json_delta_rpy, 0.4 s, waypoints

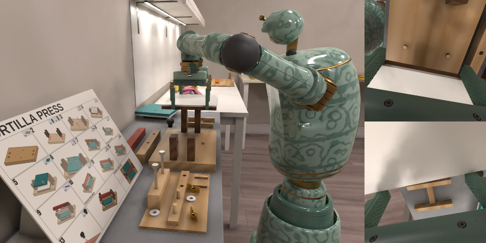R 486 -47 185, -1 -7 -100, 100 -2 0, 110. L 485 173 186, 0 6 -100, 100 -2 0, 110. Base. Camera 391 1069 397, 13 -95 -29, -99 -13 -1

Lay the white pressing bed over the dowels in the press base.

{"right": {"position": {"x": 6.2, "y": 73.1, "z": -10.4}, "rotation": {"roll": 1.5, "pitch": -0.5, "yaw": 1.0}}, "left": {"position": {"x": 9.5, "y": 56.6, "z": -9.5}, "rotation": {"roll": -0.9, "pitch": 0.4, "yaw": 0.6}}, "base": {"forward": 0.1, "left": 0.0, "turn_left": 0.0}}
